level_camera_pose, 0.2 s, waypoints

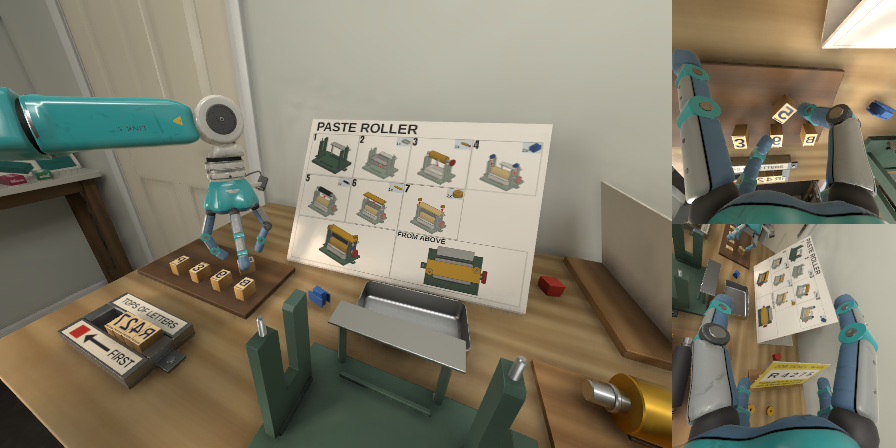R 357 -15 141, -53 47 70, 81 5 59, 126, tips 0 -73 123, 72 0 123, 0 72 123, -72 0 123. L -171 237 384, 6 99 -15, 91 1 41, 44, tips 0 29 124, 95 0 110, 0 -29 123, -95 0 110. Camera 295, 0 44 90, 100 0 0
R589496285447547570581505559126t500500500i500500500m500500500r500500500 L457559346506599485591501541044t500500500i500500500m500500500r500500500

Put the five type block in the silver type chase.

L458561347507599486589501546045i501500499r498500498
